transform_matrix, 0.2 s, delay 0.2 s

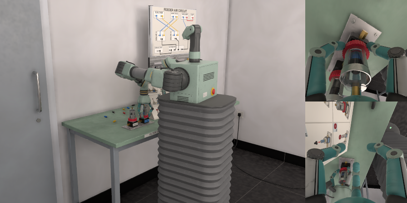R 380 -295 173, 0 0 -100, -86 50 0, 53, tips 0 -34 147, 30 17 147, -30 18 147. L 445 -92 61, 0 0 -100, -65 -76 0, 51, tips 0 33 146, 30 -17 146, -29 -17 146. Base. Camera -713 1504 632, 55 -80 -23, -83 -56 0
right matrix: -0.504 -0.864 0.000 0.380 -0.864 0.504 0.000 -0.295 -0.001 0.000 -1.000 0.173; gripper: 0.053; thumb: 0.000 -0.034 0.147; index: 0.030 0.017 0.147; middle: -0.030 0.018 0.147
left matrix: 0.756 -0.655 0.001 0.445 -0.655 -0.756 0.001 -0.092 0.000 -0.001 -1.000 0.061; gripper: 0.051; thumb: 0.000 0.033 0.146; index: 0.030 -0.017 0.146; middle: -0.029 -0.017 0.146
base: 0.000 0.000 0.000

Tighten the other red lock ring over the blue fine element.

right matrix: -0.504 -0.864 0.000 0.380 -0.864 0.504 0.000 -0.295 0.000 0.000 -1.000 0.173
left matrix: -0.303 -0.953 0.000 0.446 -0.953 0.303 0.001 -0.092 -0.001 0.001 -1.000 0.061; gripper: 0.036; thumb: 0.000 0.012 0.138; index: 0.004 -0.001 0.134; middle: -0.004 -0.003 0.134
